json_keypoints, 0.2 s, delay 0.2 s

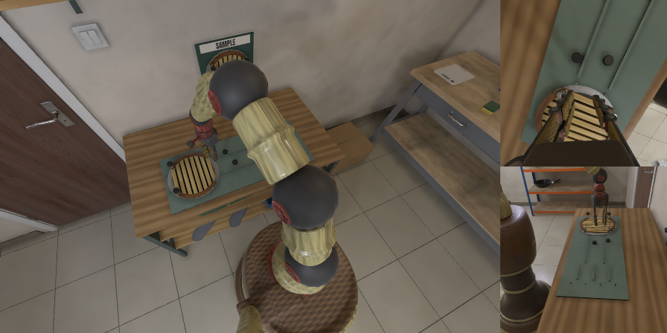R 625 104 103, 1 1 -100, -92 -39 -1, 40. Camera 40 165 938, 46 -21 -86, -41 -91 0
{"arm": {"points": [623.8, 103.5, 223.1, 652.8, 116.0, 103.5, 597.8, 92.7, 102.7]}}

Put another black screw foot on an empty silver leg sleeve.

{"arm": {"points": [605.1, 42.6, 223.6, 628.1, 62.1, 103.6, 583.0, 22.8, 103.5]}}
